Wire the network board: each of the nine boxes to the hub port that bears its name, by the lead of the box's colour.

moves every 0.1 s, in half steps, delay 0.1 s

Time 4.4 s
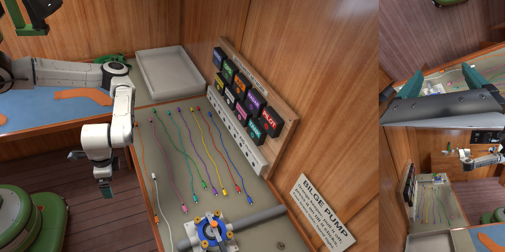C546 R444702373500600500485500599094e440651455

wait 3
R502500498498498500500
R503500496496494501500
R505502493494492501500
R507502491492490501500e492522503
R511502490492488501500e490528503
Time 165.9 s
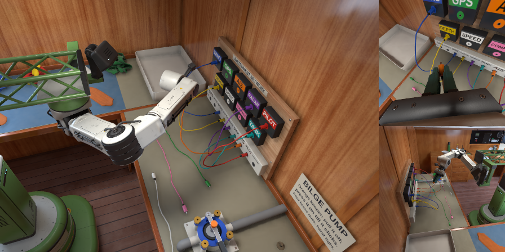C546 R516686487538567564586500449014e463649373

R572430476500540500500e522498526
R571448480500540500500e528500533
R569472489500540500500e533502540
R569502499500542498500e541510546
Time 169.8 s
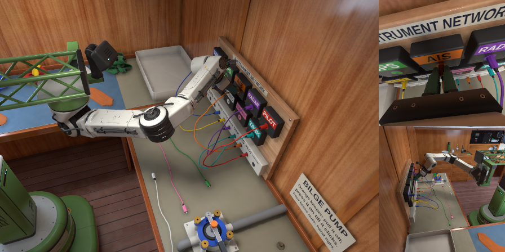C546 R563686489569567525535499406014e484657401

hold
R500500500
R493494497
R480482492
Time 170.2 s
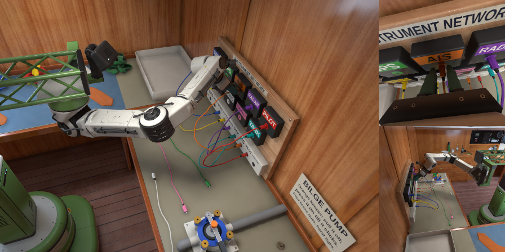C546 R563686489570567526535499406027e484657401

R462464484500502500500
R441446474500506500500e475470471
R424440470500514500500e479482472
R416446463500526500500e485490481
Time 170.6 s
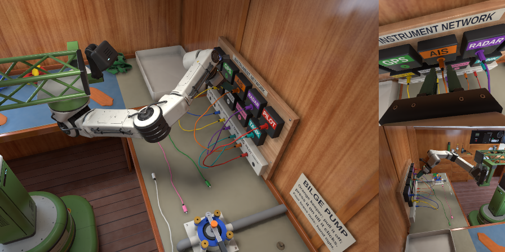C546 R554678485571567524532500405027e481652397

R421460456500534500503e491496488
R429480448500538500500e496500491
R443506437500540500500e492500483
R456536424500540502500
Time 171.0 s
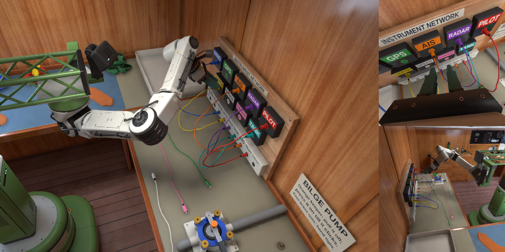C546 R538671475575566507509500400027e478651393

R466556413498540502500
R476568409498538500500
R478572411498536500500e477506460
R478574411500536502500e477508462
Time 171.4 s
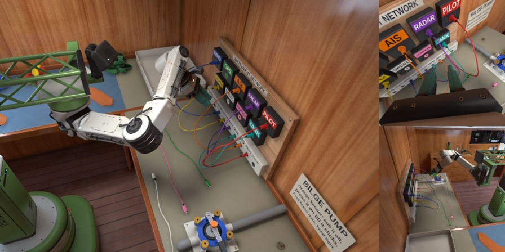C546 R532683458574566486482500402030e475653386

R476570411500538502500
R476572411500538500500
R476572411498536500500
R476572411500536500500e480520467
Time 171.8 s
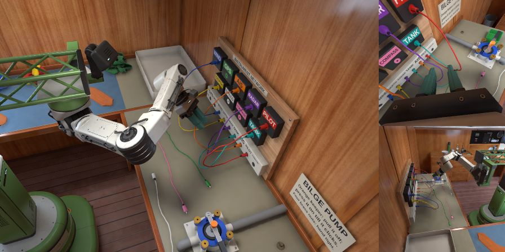C546 R527698439567566467456500410030e470656378

R476570411500536500500e479514470
R475570413500536502500e476498477
R475572413500536502500e479502478
R474570412500536500500e480516474
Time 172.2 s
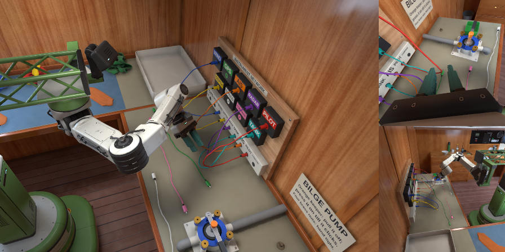C546 R522713420556567451434500425030e466659372

R474570412500536500500e483512481
R473572414500536500500e483512481
R473572416500536500500e485524479
R473574418500534502500e488520484
